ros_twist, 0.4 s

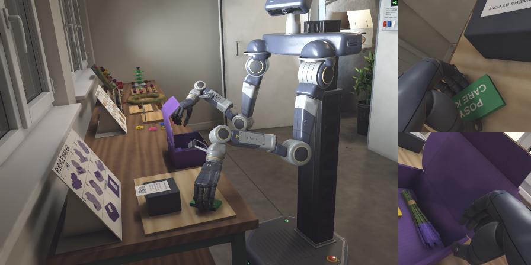R 444 -352 879, 34 22 -91, 77 48 41, 28, tips 15 26 124, 21 68 125, 4 68 125, -13 68 122, -27 71 110. L 569 257 768, 0 0 -100, -76 -65 0, 53, tips 15 -9 125, 21 -78 125, 4 -76 126, -13 -75 122, -27 -77 109. Base. Camera 916 1223 1346, -32 -90 -30, -93 35 -7

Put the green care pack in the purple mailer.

right_twist: {linear: {x: 0.000, y: 0.000, z: 0.000}, angular: {x: 0.00, y: 0.00, z: 0.00}}
right_gripper: {position: 0.027}
right_thumb: {thumb_x: 0.000, thumb_y: 0.000, thumb_z: 0.000}
right_index: {index_x: 0.000, index_y: 0.000, index_z: 0.000}
right_middle: {middle_x: 0.000, middle_y: 0.000, middle_z: 0.000}
right_ring: {ring_x: 0.000, ring_y: 0.000, ring_z: 0.000}
right_little: {little_x: 0.000, little_y: 0.000, little_z: 0.000}
left_twist: {linear: {x: 0.000, y: 0.000, z: 0.000}, angular: {x: 0.00, y: 0.00, z: 0.00}}
left_gripper: {position: 0.035}
left_thumb: {thumb_x: 0.000, thumb_y: -0.024, thumb_z: -0.005}
left_index: {index_x: 0.000, index_y: 0.017, index_z: -0.001}
left_middle: {middle_x: -0.001, middle_y: 0.012, middle_z: -0.003}
left_ring: {ring_x: 0.000, ring_y: -0.004, ring_z: 0.000}
left_little: {little_x: 0.000, little_y: 0.004, little_z: 0.000}
cmd_vel: {linear: {x: 0.000, y: 0.000}, angular: {z: 0.000}}
